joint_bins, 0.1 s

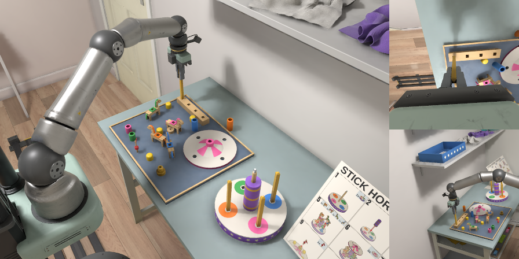R joints -30 56 -9 52 9 72 22, 662 301 935, 1 1 -100, 0 -100 -1, 10. Torso joints 502. Camera 55 -749 1708, 40 63 -67, 83 -56 -3

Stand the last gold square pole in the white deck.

130 122 128 133 128 130 127 0 128
